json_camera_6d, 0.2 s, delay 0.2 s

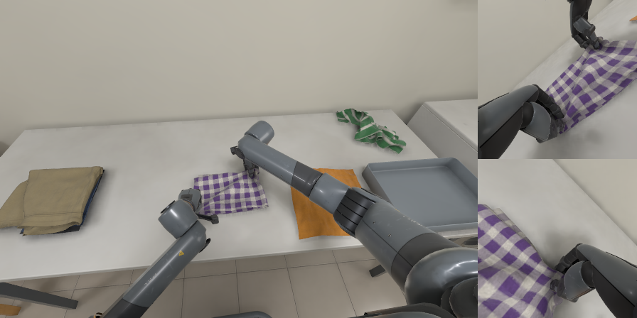R 46 57 828, 9 90 43, -20 -41 89, 0, tips 18 41 122, 24 57 125, 6 58 124, -13 51 121. L -147 177 725, -3 61 79, 9 79 -61, 0, tips 18 -44 121, 25 -59 124, 6 -56 123, -13 -54 121. Base. Head -7 49. Camera 1488, 0 -66 -75
{"right": {"position": [0.046, 0.057, 0.828], "rotation": [-0.975, 0.167, -0.145, -0.202, -0.406, 0.891], "gripper": 0.000, "thumb": [0.018, 0.041, 0.122], "index": [0.024, 0.057, 0.125], "middle": [0.006, 0.058, 0.124], "ring": [-0.013, 0.051, 0.121]}, "left": {"position": [-0.147, 0.177, 0.725], "rotation": [0.996, -0.053, 0.073, 0.087, 0.790, -0.607], "gripper": 0.000, "thumb": [0.018, -0.044, 0.121], "index": [0.025, -0.059, 0.124], "middle": [0.006, -0.056, 0.123], "ring": [-0.013, -0.054, 0.121]}, "base": [0.000, 0.000, 0.000], "head": [-0.119, 0.849]}

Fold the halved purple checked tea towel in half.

{"right": {"position": [0.046, 0.057, 0.828], "rotation": [-0.975, 0.167, -0.145, -0.202, -0.406, 0.891], "gripper": 0.000, "thumb": [0.021, 0.064, 0.112], "index": [0.022, 0.040, 0.117], "middle": [0.006, 0.050, 0.121], "ring": [-0.013, 0.051, 0.121]}, "left": {"position": [-0.147, 0.178, 0.724], "rotation": [0.996, -0.053, 0.074, 0.087, 0.790, -0.607], "gripper": 0.012, "thumb": [0.017, -0.033, 0.124], "index": [0.025, -0.061, 0.124], "middle": [0.006, -0.060, 0.124], "ring": [-0.014, -0.061, 0.121]}, "base": [0.000, 0.000, 0.000], "head": [-0.119, 0.849]}
